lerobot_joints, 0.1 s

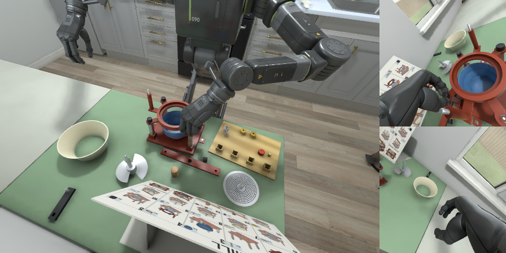R joints 122 88 -111 125 71 -66 41, 412 -374 231, 0 0 -100, 100 -1 0, 34, tips 15 22 124, 24 71 125, 7 71 125, -10 40 66, -22 39 60. L joints 74 42 -78 101 66 -52 15, 523 93 126, 5 -4 -100, -70 71 -6, 11, tips 15 -33 126, 24 -59 126, 7 -58 125, -10 -40 66, -21 -39 60. Torso joints 272. Base. Camera 866 191 562, -62 -19 -76, -32 95 3
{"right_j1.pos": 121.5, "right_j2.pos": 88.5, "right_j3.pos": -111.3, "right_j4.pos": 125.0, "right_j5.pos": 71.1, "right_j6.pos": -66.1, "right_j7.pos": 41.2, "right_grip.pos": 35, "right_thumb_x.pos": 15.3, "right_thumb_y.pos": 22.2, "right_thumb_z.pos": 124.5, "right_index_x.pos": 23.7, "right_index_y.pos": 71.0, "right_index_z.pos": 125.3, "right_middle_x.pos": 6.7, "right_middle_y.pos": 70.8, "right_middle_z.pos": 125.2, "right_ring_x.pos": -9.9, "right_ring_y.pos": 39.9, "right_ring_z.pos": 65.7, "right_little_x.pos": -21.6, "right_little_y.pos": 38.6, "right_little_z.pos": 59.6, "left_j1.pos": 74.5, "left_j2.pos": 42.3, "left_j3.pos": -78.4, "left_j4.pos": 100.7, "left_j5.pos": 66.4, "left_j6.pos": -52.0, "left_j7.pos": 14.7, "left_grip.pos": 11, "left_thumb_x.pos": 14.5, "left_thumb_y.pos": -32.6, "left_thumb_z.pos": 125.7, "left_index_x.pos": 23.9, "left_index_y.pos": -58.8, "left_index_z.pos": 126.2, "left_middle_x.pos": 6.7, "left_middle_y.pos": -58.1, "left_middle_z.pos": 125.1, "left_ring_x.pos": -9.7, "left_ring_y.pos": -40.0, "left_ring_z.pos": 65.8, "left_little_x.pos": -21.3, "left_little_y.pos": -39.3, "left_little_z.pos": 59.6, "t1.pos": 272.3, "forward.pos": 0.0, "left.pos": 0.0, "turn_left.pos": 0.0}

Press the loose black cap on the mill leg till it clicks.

{"right_j1.pos": 121.6, "right_j2.pos": 88.5, "right_j3.pos": -111.3, "right_j4.pos": 125.1, "right_j5.pos": 71.1, "right_j6.pos": -66.2, "right_j7.pos": 41.2, "right_grip.pos": 35, "right_thumb_x.pos": 15.5, "right_thumb_y.pos": 22.2, "right_thumb_z.pos": 124.4, "right_index_x.pos": 23.8, "right_index_y.pos": 70.9, "right_index_z.pos": 125.2, "right_middle_x.pos": 6.7, "right_middle_y.pos": 70.9, "right_middle_z.pos": 125.2, "right_ring_x.pos": -10.0, "right_ring_y.pos": 39.9, "right_ring_z.pos": 65.6, "right_little_x.pos": -21.1, "right_little_y.pos": 39.1, "right_little_z.pos": 59.3, "left_j1.pos": 74.1, "left_j2.pos": 42.3, "left_j3.pos": -78.6, "left_j4.pos": 100.6, "left_j5.pos": 66.2, "left_j6.pos": -51.8, "left_j7.pos": 14.6, "left_grip.pos": 0, "left_thumb_x.pos": 14.8, "left_thumb_y.pos": -37.0, "left_thumb_z.pos": 125.0, "left_index_x.pos": 23.2, "left_index_y.pos": -56.3, "left_index_z.pos": 125.6, "left_middle_x.pos": 6.7, "left_middle_y.pos": -55.1, "left_middle_z.pos": 125.1, "left_ring_x.pos": -9.7, "left_ring_y.pos": -40.1, "left_ring_z.pos": 65.8, "left_little_x.pos": -21.1, "left_little_y.pos": -39.1, "left_little_z.pos": 59.4, "t1.pos": 272.0, "forward.pos": 0.1, "left.pos": 0.0, "turn_left.pos": 0.0}
